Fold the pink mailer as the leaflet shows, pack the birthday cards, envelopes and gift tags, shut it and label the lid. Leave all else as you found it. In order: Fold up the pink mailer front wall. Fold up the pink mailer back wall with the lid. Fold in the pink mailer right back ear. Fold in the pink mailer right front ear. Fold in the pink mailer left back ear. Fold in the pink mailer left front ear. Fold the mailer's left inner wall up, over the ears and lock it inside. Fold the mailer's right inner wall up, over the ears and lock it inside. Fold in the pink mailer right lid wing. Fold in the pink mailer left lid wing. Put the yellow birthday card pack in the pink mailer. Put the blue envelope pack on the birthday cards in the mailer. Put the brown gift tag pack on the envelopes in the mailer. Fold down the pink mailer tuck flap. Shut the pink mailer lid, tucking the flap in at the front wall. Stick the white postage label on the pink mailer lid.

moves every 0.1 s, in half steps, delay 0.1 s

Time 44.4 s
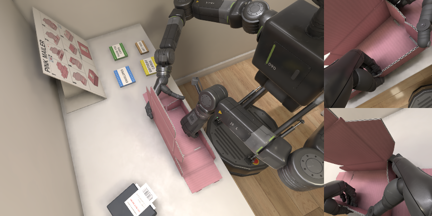C560 R500677348549541423413526459096t515470612i520627610m504627611r488629606l470623586e523644469 L525686333529595513588468536000t516461624i520448624m504447623r488449620l473448609e585631274

R507518493492504517500i501500500
R507522495494500517500i502499501r499498502
R504518496496498514500i501497502
Ri501496503r500500501
Rt493502501r500500499
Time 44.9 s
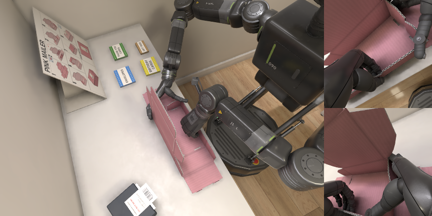C560 R500680347540541418409513462096t522465608i521630607m504628611r487627608l470623586e524645470 L525686333529595513588468536000t516460624i520448624m504447623r488449620l473448609e585631274

Ri501495503
Rt491503501 Lt502477490r500501500
Rt490503502i500495504 L504506498t501489496i500505498m500502499
Rt489503502i500495504 L504502498t500501500i500499500m500499500r500499500
Rt488502500 L502500500l500499500
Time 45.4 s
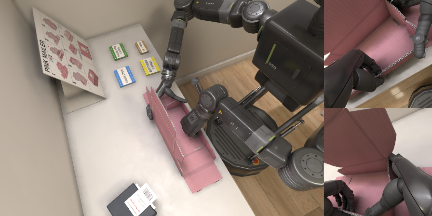C560 R500681347541542419409514462096t521467609i522628608m504628611r487627607l470623586e524645470 L526686333529595513588468536000t515461624i520448624m504448623r488449620l473448609e585631274

Rt487502500i500495503 L502496500t500501500i500498500m500498500r500498500l500498500
Rt486502500i500495503 L502492500i500497500m500497500r500497500l500497500
Rt486503501 L500488498t501502499i500496500m500496500r500496500l500495500
Rt486503501 L502468496497506508500t500509499i500489501m500489501r500488501l500486500
Rt486504501 L509442495494516519500t500510499m500490502r500488501
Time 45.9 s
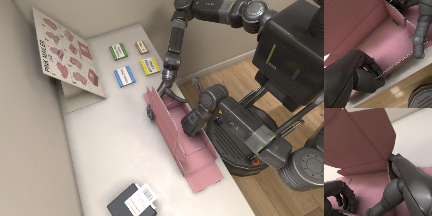C560 R501680347540541418409514462096t518466608i521627610m504628611r487627607l470623586e524645470 L526686333530595513587467536006t515466625i520444624m504444623r488445620l473445609e585631274

Rt485505501 L513428493493522525500i501493501l500490500
Rt485505502 L515426492491524527500t500502500m500497501e532460470
Rt485506502 L515436480493526525500i500498501l500498500e538464468
Rt485507503 L512448467495528522500i500499500
Rt484507503i498497502 L514464451498530518500t500499500r500499500
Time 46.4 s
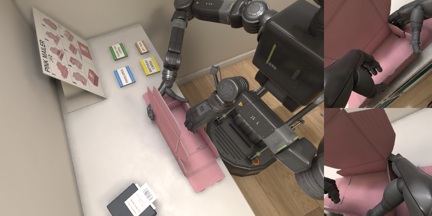C560 R501680346541541419409514461096t517464607i522626610m504628611r487627607l470623586e524645470 L528669330510599503597489520025t515474624i521434625m504434625r488433621l473431609e592622268

Rt484508503 L515476437500532516500
Rt484508504 L514482429500532516500
Rt484509504 L515484427500534514500
L515488425500534514500
Rt484509504 L513494421503534512500
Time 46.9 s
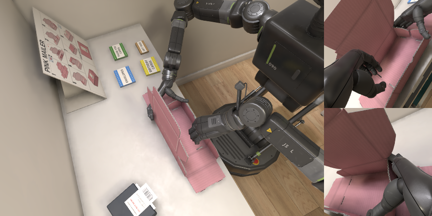C560 R501680346541541419409514461096t517465608i521627610m504628611r487627607l470623586e523645470 L530663313495600501599505490025t515474624i521434625m504434625r488432621l473431609e612624254

Rt484509504 L512500415503534512500
Rt484510504 L509504408503534512500
Rt484510505 L507510406505534511500
L507512404505536511500e543524493
L507514404505536511500e529526497
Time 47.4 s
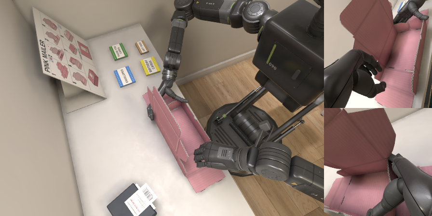C560 R501679346541541419409514461096t517466608i521627610m504628611r487627607l470623586e523645470 L532663291486599507591516461025t515474624i521434625m504434625r488432621l473431609e631631248

Rt484510504 L507514406505536513500e512528499
L506510434503526508500
L503502474500512504500
Rt484510505 L500496498
hold
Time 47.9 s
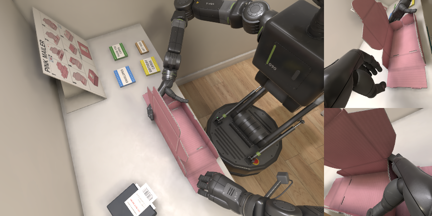C560 R501679346541541419409514461096t517466608i521627610m504628611r487627607l470623586e523645470 L533666272481597515577525441025t515474624i521434625m504434625r488432621l473431609e635637247

hold
Lt507496501i500492501m500497501
Lt531482496i502469500m500483504r499492502l499498500
Lt548463483i504443488m500449501r498468502l497490500
Lt542448466i505439475m500434489r497449495l490466492
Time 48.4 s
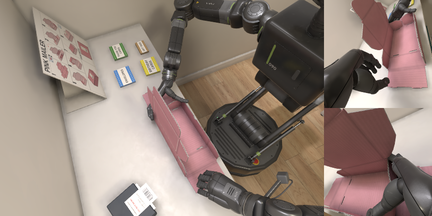C560 R501679346541541419409514461096t517466609i521627610m504628611r487627607l470623586e523645470 L533666272481597515577524441031t536464623i522413626m504422628r487427623l472430609e635637247

Lt514443457i504457474m501442479r496442480l490459485
Lt493457465m501463477r497456476l492464481
Lt493480483i501493492m501483486l498484488
Lt493494497i501500500m500497497l499493493
Lt497505508i501509509m500535520r501514510l500501501
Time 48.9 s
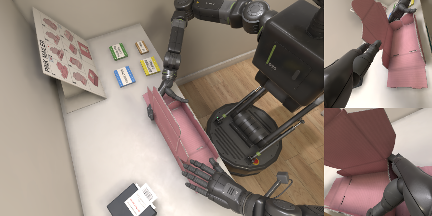C560 R501679346541541419409514461096t517466609i521627610m504628611r487627607l470623586e523645470 L532666272481597515577524441031t562400575i527358598m504349605r482358600l462383591e635637247

Lt489512514i502517515m500589511r504565520l503527514
Lt481518516i501527519m501603467r507600488l512569503
Lt477516510i501522513m501568439r506582446l516575469
Ll510548453
Lt491505501i500506503r501505470l506511463
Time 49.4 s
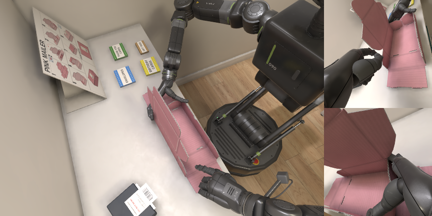C560 R501679346541541419409514461096t517466609i521627610m504628611r487627607l470623586e523645470 L533666272481597514577524441000t536419594i529388620m505460569r490463568l476464570e635637247

Lt496503502i500502501m500500494l503500489
L500500500t499502501r500499495l501499495
L487524490502502500500t500502500
L468558478502504502500t500501499r500500498l500500498
L457580473502504502500l500500499
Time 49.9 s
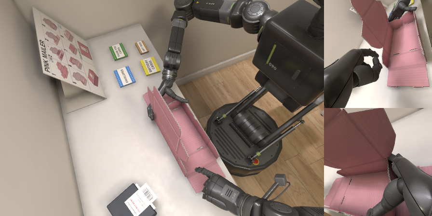C560 R501679346541541419409514461096t517466609i521627610m504628611r487627607l470623586e523645470 L529672270480597516576525440000t533422595i529390621m505460564r490462559l478463555e632640248

Ri499496502 L455580472502504502500
L463564494502500502500
Rt484510505 L469544521500494500500r500499500
Ri500497502 L483520540495490495500e490494503
L498504550491488491500e500476496
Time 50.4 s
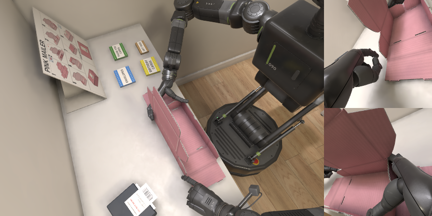C560 R501679346541541419409514461096t517466609i521626610m504628611r487627607l470623586e523645470 L520687271481597515577524442000t532422594i529390621m505460564r490462559l478463554e623646252

L518490549488486484500
L535484540485486476500
Ri499498502 L538480539483486474500
L535480546483486472500
L524480555485484472500
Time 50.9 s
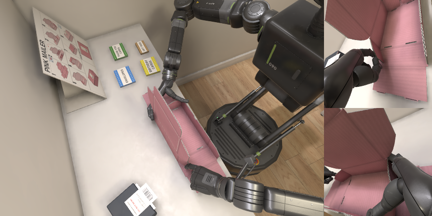C560 R501679346541541419409514461096t517466609i522627610m504628611r487627607l470623586e523645470 L527684281497600502586503449000t532422594i528390621m505460564r490462559l478463554e624638250

L513482562487482474500i501500500
Ri498497502 L496486566490486479500e443464519
L478490564495492487500
L464494552499496494500i502499500
Rt483511505 L453498539i502498500
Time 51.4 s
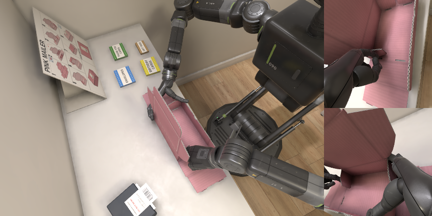C560 R501679346541541419409514461096t517466609i521627610m504628611r487627607l470623586e523645470 L527681296515599493590483460000t532422594i528391622m505460564r490462559l478463554e613628254

Ri499496502 L451498522
L455498509i501498499
Rt483510504i501495503 L470496500i501497499
hold
Ri502494505 L498498500i500497498
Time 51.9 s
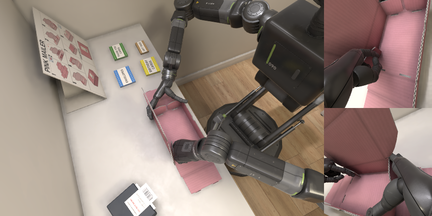C560 R500679347541541418409515462096t518468610i519629608m504628611r487627607l470623586e524645470 L517681301516599493590483461000t532422594i530389622m505460564r490462559l478463554e602629260

Rt483508503i503493505 Li499498499
Li499498498
Ri503491506 L515488496i499500499
Rt482507503i503492506 L548466488i499501500l501499500
Rt482507502i503492505 L575446477500500502500e567472464
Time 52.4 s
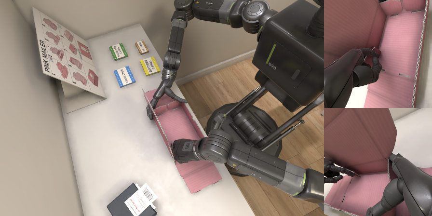C560 R500680347540541418409515462096t518468610i521626610m504628611r487627607l470623586e524645470 L520678300515599493590483461000t532422594i529389620m505460564r490462559l478462554e605628258

Ri502494504 L585440466502500504500i499501500e583472460
Rt482507502 L587450460504500504500i500501500e593482461
Ri499498502 L595474461504500504500i500501501l500501500e601498466
L601496464504502504500e610508471
Ri498498501 L602510472
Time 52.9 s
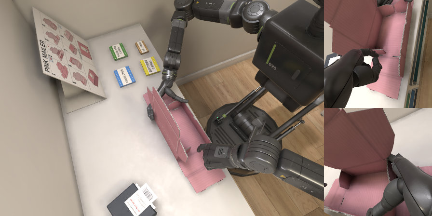C560 R501679346541541419409515462096t517467609i523625611m504628611r487627607l470623586e523645470 L541669292511599495591488460000t532422594i529390621m505460564r490462559l479462554e624624250

Ri498498501 L600522486504500502500
Rt483507502 L588536508504500504500
Ri499498501 L561542527502500504500
Ri499498501 L518536534
Rt483507502 L475522527500500498500
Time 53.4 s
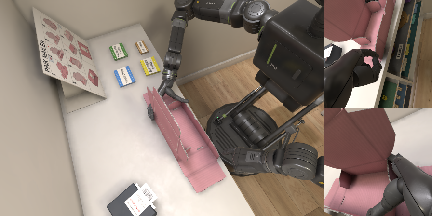C560 R501679346541541419409514461096t516467609i522626610m504628611r487627607l470623586e523645470 L562677292507600497591493460000t532422594i529390622m505460564r490462559l478463554e649629246

L444508510497500492500
Ri498498501 L432498496495500487500e412486508
L425492501495500487500
L429492518497500492500i500498499
L441496541
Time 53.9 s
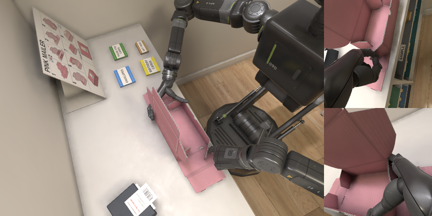C560 R501679346541541419409515461096t516467609i520626610m504628611r487627607l470623586e523645470 L545678296516599494590483460000t532422594i529392622m505460564r490462559l478463554e626627249

L459498556498500500500i500497499
Ri500499502 L482498566i500497499
Rt483507503 L502498565
Ri501498502 L517498556i500498499e483490506
Rt483507503 L522498539
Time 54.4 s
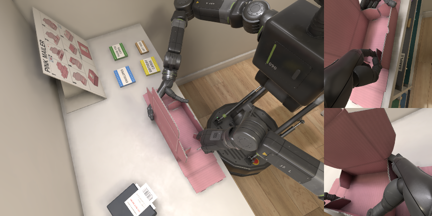C560 R501679346541541419409515461096t516466608i520628610m504628611r487627607l470623586e523645470 L541678310516598493590482460000t532422594i528390621m505460564r490462559l478463554e615627253

L516498518
Rt483509504i500497501 Li501500500
L502500500i502501500
Ri499497501
Rt483510504i499498501 L497490488
L487472454500500502500i501501500
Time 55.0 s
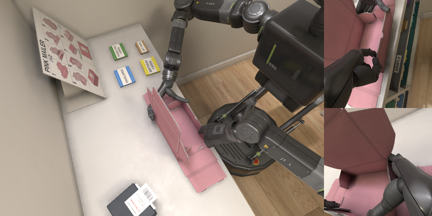C560 R501679346541541419409515461096t516465608i522626610m504628611r487627607l470623586e523645470 L543678313516598493590483460000t532422594i528389621m505460564r490462559l478463554e614626253

Rt483511505 L481456423502500504500i501502501
Ri499499501 L490456412505502509500i500501501
R496516504497502512500 L504468412510506515500
R501508508489502523500t483511505 L514486415514512522500i499500500
R507500511484502534500 L520500416515518528500
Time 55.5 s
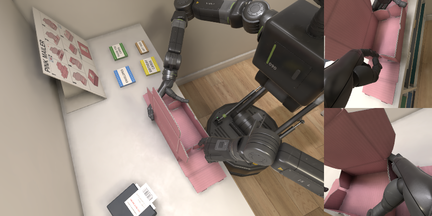C560 R502679346540541418409512461096t517465608i521627610m504628611r487627607l470623586e525647471 L540669294507600498590492457000t532422594i529390622m505460564r490462559l478463554e630627248

R509498511483502538500 L524508416515520530500e588532488
R509498511483502538500t483511505i499498501 L522512418517520528500
R507498509481502538500t483511505 L518516420517520528500
R503500508484504534500r501500501 L510524419517520528500
R495506505 L497532421517522526500
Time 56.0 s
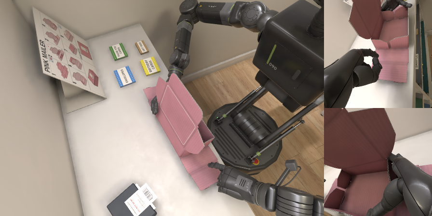C560 R506674349530539413410481461096t516466609i521627609m504628611r487628607l470623586e533659476 L545672272482597514579523443000t532422594i529390621m505460564r490462559l478463554e648637247

Ri500498502 L482542427517524524500
R486514498497502508500 L472552430519526524500
Rl500499501 L473546442516522520500
L484526468509512511500
hold
